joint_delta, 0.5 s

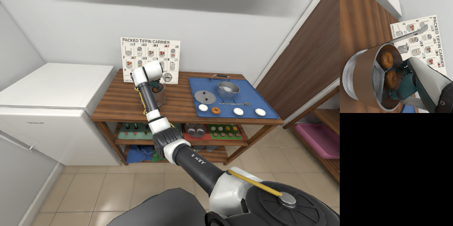R joints 59 -7 72 -22 -81 -20, 703 -242 86, 8 -45 -89, 99 17 0, 41, tips 15 7 124, 15 82 125, 6 43 67, -10 41 60, -21 40 54. Torso joints 233. Base. Head -25 40. Camera 137 -39 507, 60 -32 -74, -42 -91 6

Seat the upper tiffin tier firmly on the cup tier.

R579490590524375481501t501500500i500503500m500500507r500500504l500500504 B500500500
